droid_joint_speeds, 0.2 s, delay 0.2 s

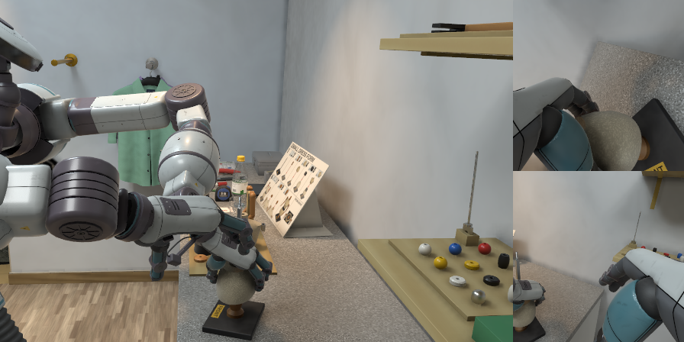R joints -16 98 40 98 140 -44 -22, 679 -447 323, 9 52 -85, 88 35 31, 119, tips 21 -14 152, 30 130 154, 6 130 155. L joints 122 2 -113 91 61 -94 81, 714 -114 112, 1 53 -85, -100 1 0, 87, tips 22 -3 153, 34 -111 155, 9 -111 154. Torso joints 494. Base. Camera 804 -1164 660, -5 97 -25, 100 7 5

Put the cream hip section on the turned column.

[0.00, 0.00, 0.00, 0.00, 0.00, 0.00, 0.00, 0.00, 0.000, 0.000, 0.000, 0.000, 0.000, 0.000, 0.000, 0.000, 0.000, 0.00, 0.00, 0.00, 0.00, 0.00, 0.00, 0.00, 0.16, 0.000, 0.016, -0.002, 0.000, -0.011, 0.000, 0.000, -0.017, 0.000, 0.000, 0.000, 0.000, 0.00]
